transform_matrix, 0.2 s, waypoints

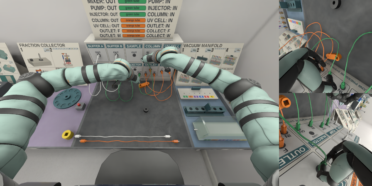R 662 -51 1077, 94 -7 -34, 0 98 -21, 1, tips 15 29 90, 16 49 89, 5 37 53. L 548 49 991, 71 30 -63, 0 90 43, 14, tips 15 -21 90, 14 -57 91, 5 -36 62. Base. Head 0 46. Camera 117 0 1394, 63 0 -78, 0 -100 0
right matrix: -0.342 -0.004 0.940 0.662 -0.197 0.978 -0.067 -0.051 -0.919 -0.208 -0.335 1.077; gripper: 0.001; thumb: 0.015 0.029 0.090; index: 0.016 0.049 0.089; middle: 0.005 0.037 0.053
left matrix: -0.701 0.000 0.713 0.548 0.306 0.903 0.301 0.049 -0.644 0.429 -0.633 0.991; gripper: 0.014; thumb: 0.015 -0.021 0.090; index: 0.014 -0.057 0.091; middle: 0.005 -0.036 0.062
base: 0.000 0.000 0.000
head: 0.001 0.802

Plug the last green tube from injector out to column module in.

right matrix: -0.344 0.001 0.939 0.674 -0.197 0.978 -0.073 -0.054 -0.918 -0.210 -0.336 1.075; gripper: 0.000; thumb: 0.016 0.043 0.083; index: 0.017 0.039 0.085
left matrix: -0.702 0.001 0.712 0.551 0.306 0.903 0.301 0.049 -0.643 0.430 -0.635 0.990; gripper: 0.013; thumb: 0.015 -0.020 0.090; index: 0.015 -0.057 0.091; middle: 0.005 -0.036 0.061
